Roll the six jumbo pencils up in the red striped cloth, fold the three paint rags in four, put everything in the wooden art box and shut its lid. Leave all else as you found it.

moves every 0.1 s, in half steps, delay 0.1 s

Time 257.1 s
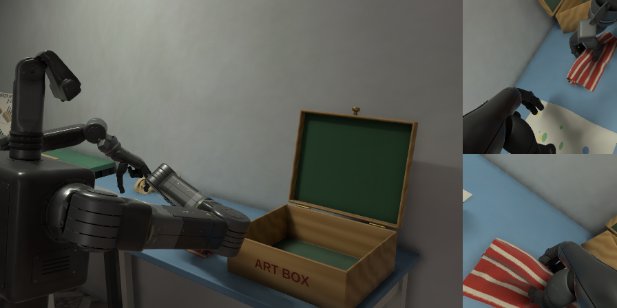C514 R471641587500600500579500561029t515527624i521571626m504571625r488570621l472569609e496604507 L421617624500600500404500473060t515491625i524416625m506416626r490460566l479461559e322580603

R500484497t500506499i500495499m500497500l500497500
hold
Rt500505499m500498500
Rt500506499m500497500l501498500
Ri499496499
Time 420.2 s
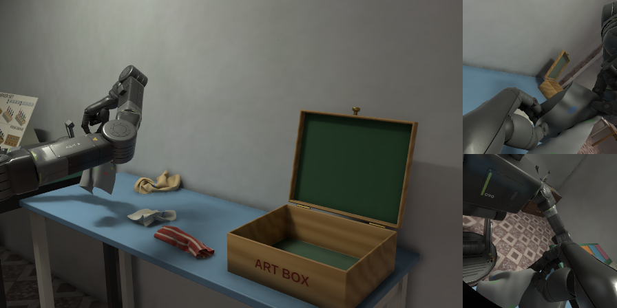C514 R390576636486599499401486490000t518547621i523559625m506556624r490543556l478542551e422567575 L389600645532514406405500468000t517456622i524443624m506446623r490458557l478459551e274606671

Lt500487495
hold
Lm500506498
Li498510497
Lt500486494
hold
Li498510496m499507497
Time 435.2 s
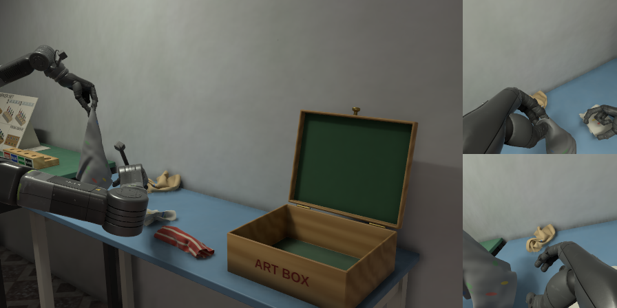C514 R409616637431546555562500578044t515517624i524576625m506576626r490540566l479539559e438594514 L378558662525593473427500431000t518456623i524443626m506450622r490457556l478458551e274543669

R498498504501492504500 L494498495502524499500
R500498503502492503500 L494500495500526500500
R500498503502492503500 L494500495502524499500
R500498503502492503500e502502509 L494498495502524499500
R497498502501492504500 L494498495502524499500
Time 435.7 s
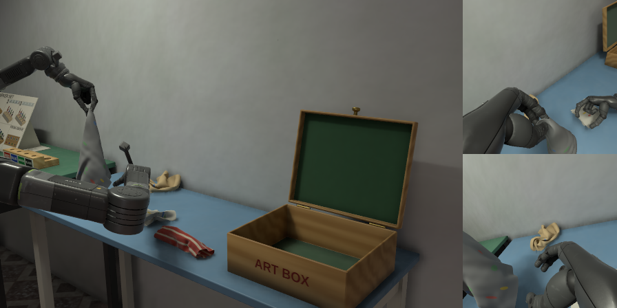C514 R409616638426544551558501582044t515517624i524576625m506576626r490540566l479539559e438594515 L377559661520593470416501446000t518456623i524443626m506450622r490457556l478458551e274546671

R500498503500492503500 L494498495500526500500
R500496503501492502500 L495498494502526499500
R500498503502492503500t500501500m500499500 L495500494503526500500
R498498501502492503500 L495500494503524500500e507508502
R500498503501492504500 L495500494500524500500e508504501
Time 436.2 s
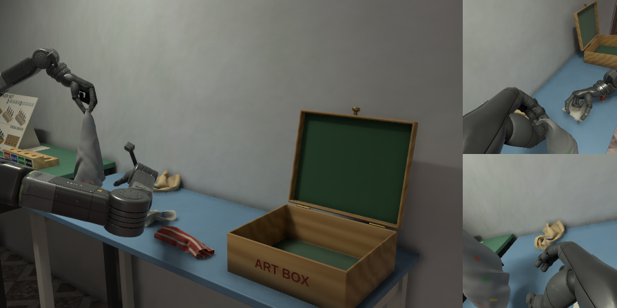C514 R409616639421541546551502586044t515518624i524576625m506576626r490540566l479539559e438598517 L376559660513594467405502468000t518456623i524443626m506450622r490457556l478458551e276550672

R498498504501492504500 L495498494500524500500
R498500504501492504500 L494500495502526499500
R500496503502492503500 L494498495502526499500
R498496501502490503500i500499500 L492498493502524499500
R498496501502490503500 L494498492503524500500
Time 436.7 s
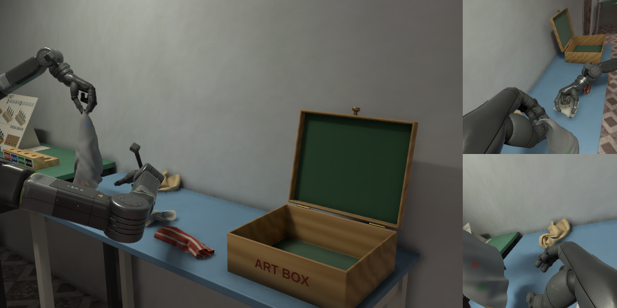C514 R409616640417538541545502589043t515518624i524576625m506576626r490540566l479539559e437601520 L375559659507594466401503487000t518456623i524443626m506450622r490457556l478458551e278552672

R500498503502492503500 L494498492503524500500
R500498503502492503500 L495500494500524500500
R498500504501492504500 L495500494500524500500
R498498504501492504500 L494500495502526499500
R498496504501492504500 L495498494503526500500
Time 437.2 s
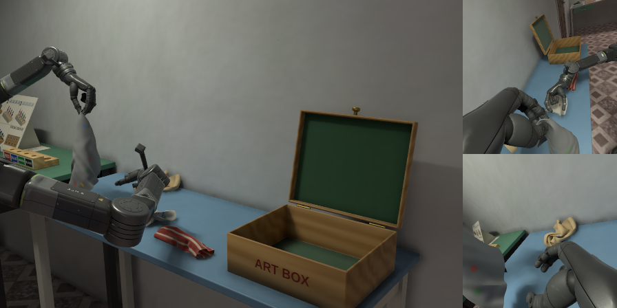C514 R409616640413534534537502593042t515518624i524575625m506576626r490540566l479539559e436605523 L373559657499594467401503510000t518456623i524443626m506450622r490457556l478458551e283554673

R500496503501492502500 L495500494503526500500
R500498503501492502500 L495498494500524500500
R498500501502492503500 L494500492500524500500
R498498501501492504500 L492498493502524499500
R498498504501492504500 L494498492503524500500e521498494
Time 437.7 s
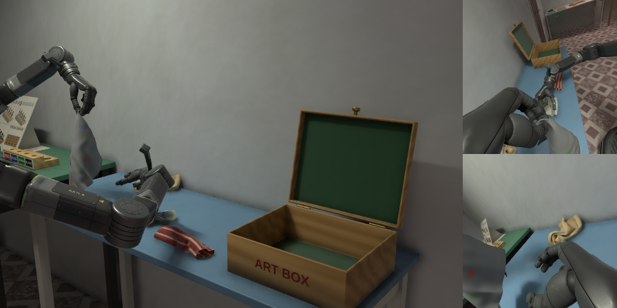C514 R409615641409531529531502595042t515518624i524575625m506576626r490540566l479539559e435608527 L372560656492595469405503532000t518456623i524443626m506450622r490457556l478458551e289555672

R498496504502492503500t500501500m500499500 L495498494503524500500e522494493
R500498503502492503500 L495500494502526499500e522496493
R500498503501492502500 L495500494502526499500
R498498504500492503500 L492500493500526500500
R498498504501492504500 L492500493501524502500
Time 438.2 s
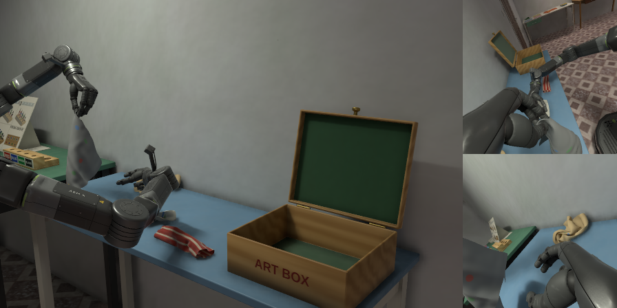C514 R409615642407529523525502597041t515519624i524575625m506575625r490540566l479539559e434608530 L371560655487595473413503550000t518456623i524443626m506450622r490457556l478458551e293554671

R498496504502492503500 L494500492503524500500
R500496503502492503500i500499500 L494498492503524500500
R500498503502492503500 L494498492502526499500
R497498502501490504500 L494498492502526499500
R497498502500492503500 L494498492502524499500
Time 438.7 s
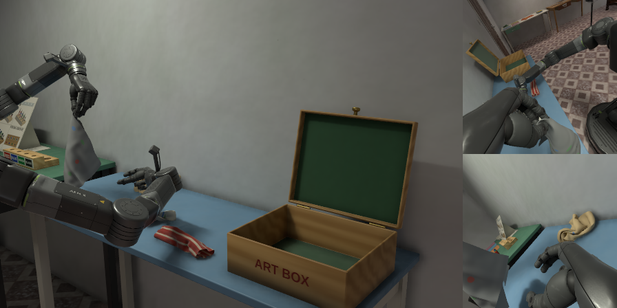C514 R409615643405525517518501598041t515519624i524575625m506575625r490540566l479539559e433610535 L370560653482596477426502567000t518456623i524443626m506450622r490457556l478458551e299554669

R498496504501492502500 L492498493501524502500
R500498503502492503500 L492500493501524502500
R500498503502492503500 L494500492502524499500
R497498502501492504500 L494500492502522499500
R497496502500494503500 L494498495502520499500
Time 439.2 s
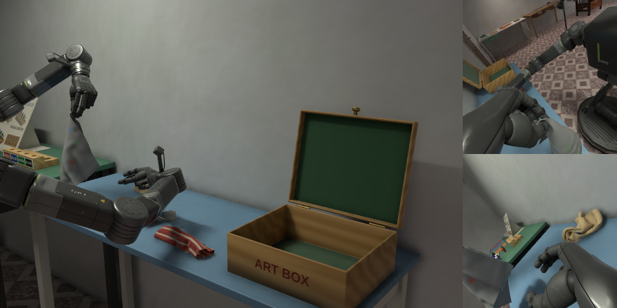C514 R409615643403522510510501599041t515519624i524574625m506575625r490540566l479539559e431610540 L369561652478596483442501581000t518456623i524443626m506450622r490457556l478458551e304554667

R497498502501494502500 L494498495501516502500
L495498496501512502500
L498498497
hold
hold
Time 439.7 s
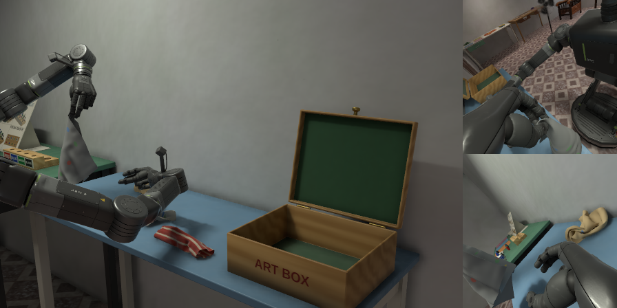C514 R409615644402521506506500600041t515519624i524574625m506575625r490540566l479539559e431610543 L368561652475596486452500588000t518456623i524443626m506450622r490457556l478458551e308554665

hold
hold
hold
hold
hold
hold
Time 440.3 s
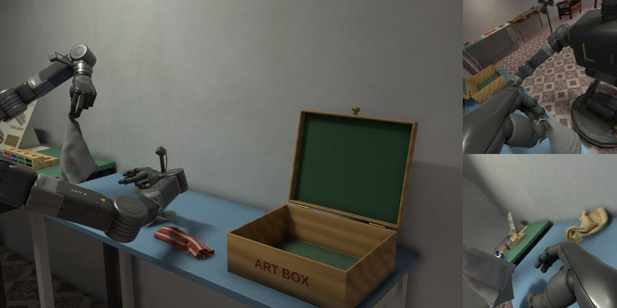C514 R409615644402521506506500600041t515519624i524574625m506575625r490540566l479539559e431610543 L368561651475596487452500588000t518456623i524443626m506450622r490457556l478458551e308553665

hold
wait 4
R494494502500496500500
R489490506500494500500
R481486512500490500500
R477484516500486500500t500501500m500499500
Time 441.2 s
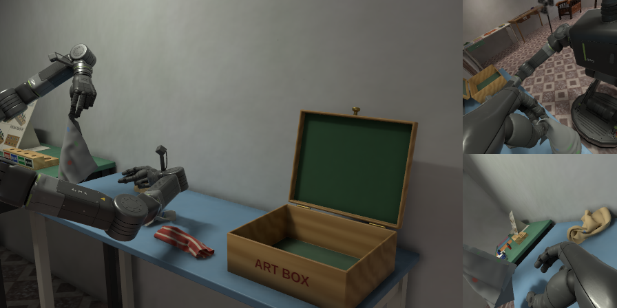C514 R408614644402521504504500600041t515519624i524574625m506575625r490540566l479539559e430610544 L368561651475596487452500588000t518456623i524443626m506450622r490457556l478458551e308553665

R475482517500484500500
R475480517500486500500
R477482516500486500500
R477482516500486500500i500499500
R477482516500484500500e492480545
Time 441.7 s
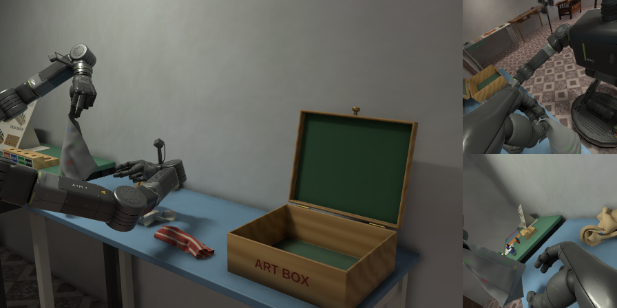C514 R402610649403520490490500599039t515520624i524574625m506574625r490540566l479539559e428607556 L368561651475596487452500588000t518456623i524443626m506450622r490457556l478458551e308553665

R477482516502486499500 Le499496498
R477482516502486499500
R475480517500486500500 L496496498500500497500
R474484515499484498500
R475484514500484500500
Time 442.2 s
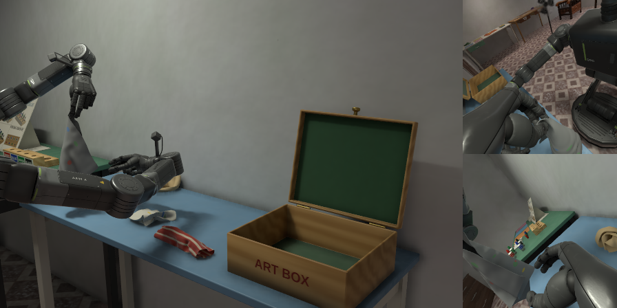C514 R397606652404520479478500598039t515520624i524573625m506574625r490540566l479539559e425602564 L368561651476596487452500588000t518456623i524443626m506450622r490457556l478458551e307553665

R474482512500486500500 L499498498
R475486510500486500500
R472490504
R472496497
R471500492
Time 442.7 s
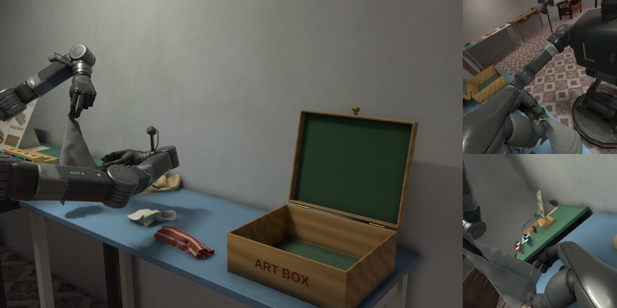C514 R391604654407521469468500595039t515520624i524573625m506574625r490540566l479539559e420599573 L368561652476596486452501588000t518456623i524443626m506450622r490457556l478458551e307553665

R473502491
R471504489
R471504489
R473504488
R475502491
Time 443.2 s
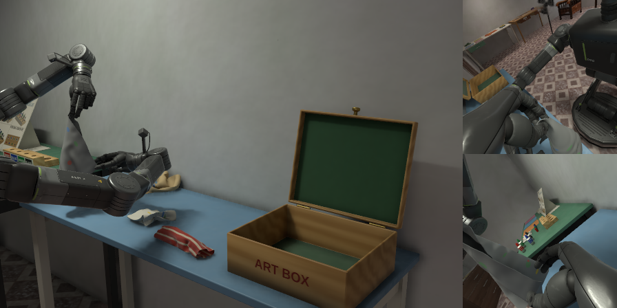C514 R384605652407520469468500595039t515520624i524573625m506574625r490540566l479539559e421603569 L368561652476596487452501588000t518456623i524443626m506450622r490457556l478458551e307553665

R482502494
R488500494
R494498495
hold
hold
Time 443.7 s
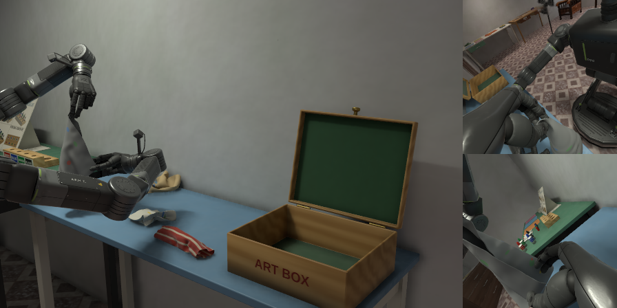C514 R381606651407520469468500595039t515520624i524573625m506574625r490540566l479539559e422605567 L368561652476596487452501588000t518456623i524443626m506450622r490457556l478458551e307553665

hold
Rt500501500m500499500
Rt500506499i500497500m500497499r500500499
Rt500502500i500498500m500498500r499500500
Rt500504500i500498500m500498500r500500499
Rt501511498i499495499m500494499r500500498l500500498
Rt500502500i500499500m500499500r501500500l500499500
Rt500506499i500496500m500496499r500500499l500500499
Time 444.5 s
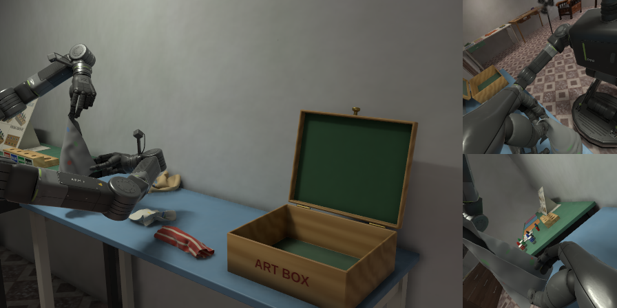C514 R381606651407520469468500595028t516526624i523570625m506570625r490540565l479539559e422605567 L368561652476596487452501588000t518456623i524443626m506450622r490457556l478458551e307553665

Rt499496501i501501501m500501501r500500501l500500501
Rt500505499i500497499m500497499r499500500
Rt499497501i500499500m500500501r500500501
Rt500503500i500497500m500498500
Rt500498501i500500501
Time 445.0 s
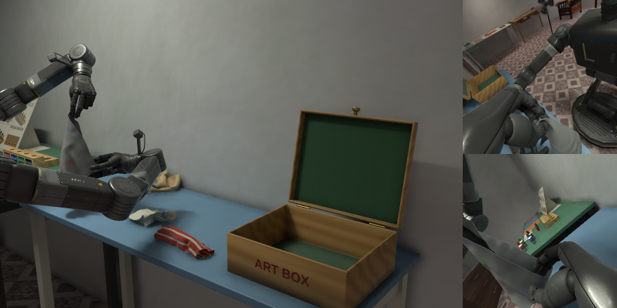C514 R381606651407520469468500595022t515530623i524567625m506567625r490540565l478539559e422605567 L368561652476596487452501588000t518456623i524443626m506450622r490457556l478458551e307553665

Rt500502500
Rt501509498i499496499m500495499r500500498l501500499
Rt500503500i500495500m500496500r500500501l501500500
Rt500503499i500497499m500498499r499500500
Rt499497501i501500500m500500501r500500501l500500501
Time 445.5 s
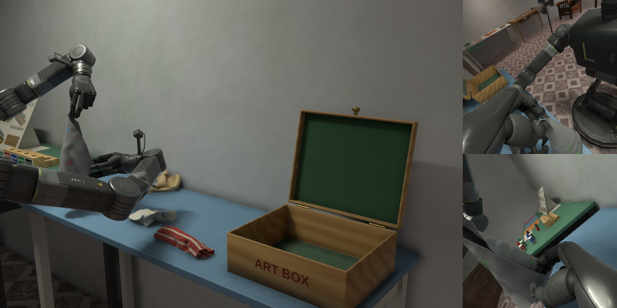C514 R381606651407520469468500595013t516534623i523562625m506562625r490540566l479539559e422605567 L368561652476596487452501588000t518456623i524443626m506450622r490457556l478458551e307553665

Rt500501500i500498500m500499500
Rt501509498i499495499m500495499r500500498l500500498
Rt500500501i499500500m500499500r499500500l501500500
Rt500504499i500499499m500497499r500500499l500500499
Rt500510496i500495498m500495498r500501498l500501498
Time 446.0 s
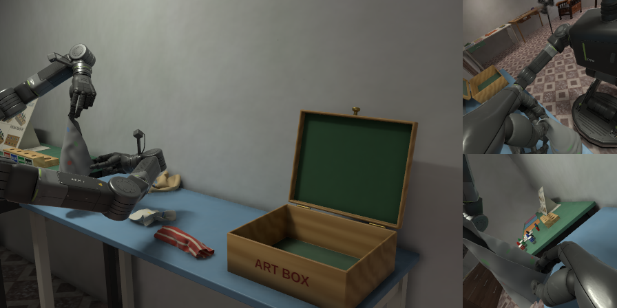C514 R381606651407520469468500595006t516538623i523559624m506559624r490540565l479539558e422605567 L368561652476596487452501588000t518456623i524443626m506450622r490457556l478458551e307553665

Rt502517493i499491497m499491496r500500497l500500497
Rr500500497l501501497
Rm500496499r500500497
Rr500500497l501501498
Ri499494499m500496499r500500497l500500498
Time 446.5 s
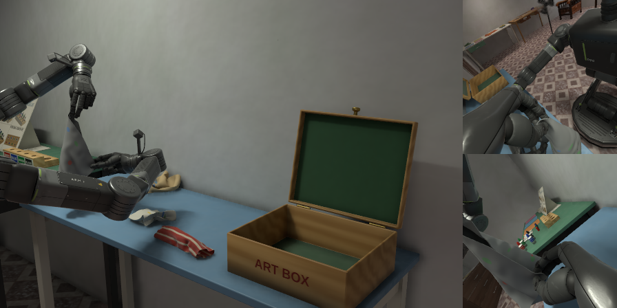C514 R381606651407520469468500595000t516545621i523556623m506554622r490540561l479540555e422605567 L368561652476596487452501588000t518456623i524443626m506450622r490457556l478458551e307553665

Rt501510496l500500498
Rt501511496i499493498m500496498r500501497l500500498
Rm500495498l500501498
hold
Rt501512495i499493498r500501499l500501499
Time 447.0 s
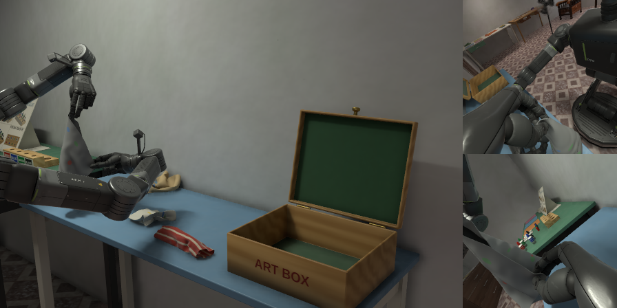C514 R381606651407521469468500595000t516545621i523556624m506554623r490541557l478541552e422605567 L368561652476596487452501588000t518456623i524443626m506450622r490457556l478458551e307553665

hold
Ri499492497r499501499
Rt501513495m499494498r499501499
hold
Rr500501500
R498498497i498491497m500494497
hold
Rt501513494
hold
Rm500494497
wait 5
R503496498500502497500 L498498501500496500500
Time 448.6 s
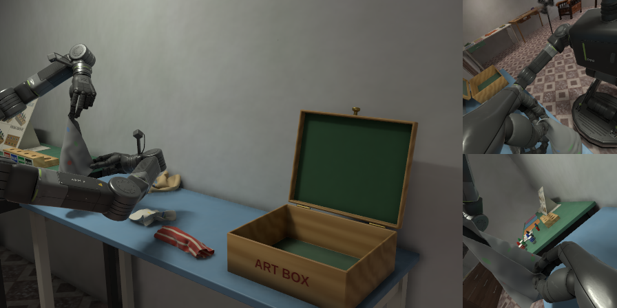C514 R381606651407520469468500595000t516545622i523556625m506553624r490543556l478542551e422605567 L368561652476596487452501588000t518456623i524443626m506450622r490457556l478458551e307553665

R508492497501506494500 L499500506500490500500
R512488496503510490500 L499502511500484500500
R515484496503512488500 L498502514500478500500
R516482495502512486500 L498502517500476500500
R519482495502514486500e524480476 L499502516500476497500
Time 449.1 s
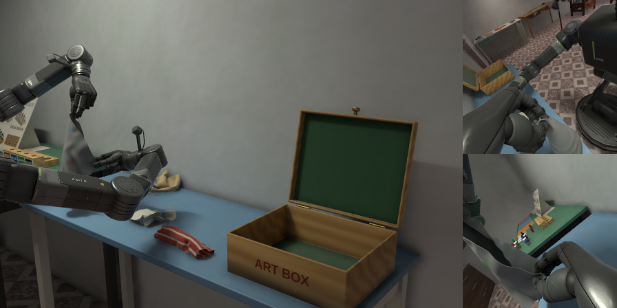C514 R384604651407527476475501597000t516545622i523556625m506553624r490543556l478542551e425604563 L368561654478596484442500581000t518456623i524443626m506450622r490457556l478458551e304554667

R519484495502514486500e524480476 L499504516500476497500
R519484495502514486500e520482477 L499504516499476498500m500504498
R516484495502514486500e516482478 L498502517500476500500
R516484495503514488500e516482478 L498502517502476499500
R516484495503514488500 L498502514502476499500
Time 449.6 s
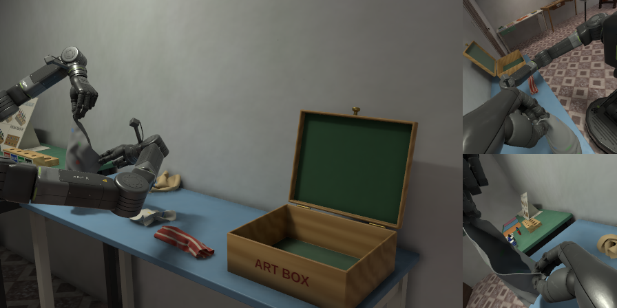C514 R389601651409540488488502599000t516545622i523556625m506552623r490543556l478542551e431598556 L369563659483596479425501566000t518456623i524443626m506450622r490457556l478458551e297556670

R519484495502514486500 L499504516499476498500
R518484496502514486500 L499502516499476498500e475498507
R518484496503512485500 L498502517500476497500
R516484498503512485500 L498502514502476499500
R516484498502514486500 L499506516500476500500
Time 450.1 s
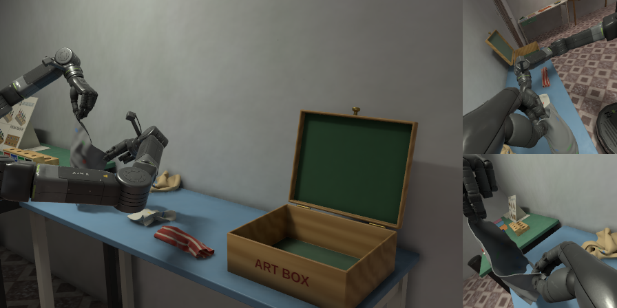C514 R394598650414551499499500600000t517545622i523556625m506552623r490543556l478542551e434593550 L369564663489597476413502549000t518456623i524443626m506450622r490457556l478458551e290556672

R517484499502514486500 L501504517499476498500
R517486499502514486500 L502504519500476497500
R516484501502514486500 L501504517502476499500
R517484499502514486500 L501504517500476500500
R516486501502514486500 L502506519499476498500
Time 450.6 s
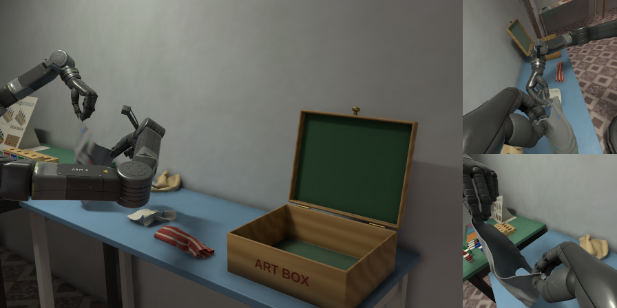C514 R399595651421561510511498599000t517545622i523556625m506552623r490543556l478542551e437588546 L370565668495597474405502530000t517456623i524443626m506450622r490457556l478458551e285557673

R517486502502514486500 L503506520500476497500
R515486503499512486500 L503508520502476499500
R515484503498512484500 L504506518503476498500
R514486505495512484500 L504508518503476498500
R514486505495512484500 L505508519503476498500
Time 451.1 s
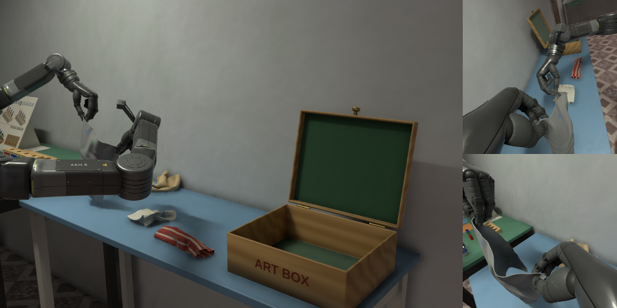C514 R404592653430569518521497598000t517545622i523556625m506552623r490543556l478542551e438583545 L371568673501597475401504511000t517456623i524443626m506450622r490457556l478458551e281558674

R513486507496510485500 L506508521503476498500e486496501
R515484506498510484500 L506508521503476498500
R516486508496512485500 L506508521503476498500
R513484507496512485500 L508508519503476498500
R515488509495512484500e496468508 L506510521503476498500
